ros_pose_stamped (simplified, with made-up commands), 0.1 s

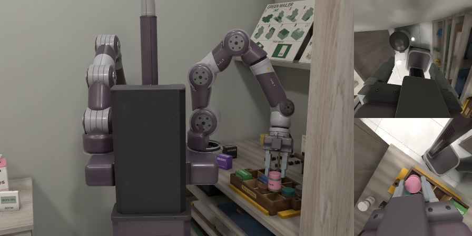R -66 -415 135, -31 15 -94, 43 90 0, 42. L 430 162 133, 0 0 -100, 0 -100 0, 94. Base. Camera -1270 -67 605, 97 -2 -22, -2 -100 -1
right_pose: {position: {x: -0.0657, y: -0.4147, z: 0.1345}, orientation: {x: -0.215, y: -0.960, z: -0.041, w: 0.172}}
right_gripper: {position: 0.0420}
left_pose: {position: {x: 0.4299, y: 0.1623, z: 0.1328}, orientation: {x: -1.000, y: 0.000, z: 0.001, w: 0.000}}
left_gripper: {position: 0.0940}
base: {forward: 0.0000, left: 0.0000, turn_left: 0.000}

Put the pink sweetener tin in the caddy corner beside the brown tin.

right_pose: {position: {x: -0.0654, y: -0.4152, z: 0.1210}, orientation: {x: -0.215, y: -0.961, z: -0.041, w: 0.168}}
right_gripper: {position: 0.0382}
base: {forward: 0.0000, left: 0.0001, turn_left: 0.000}
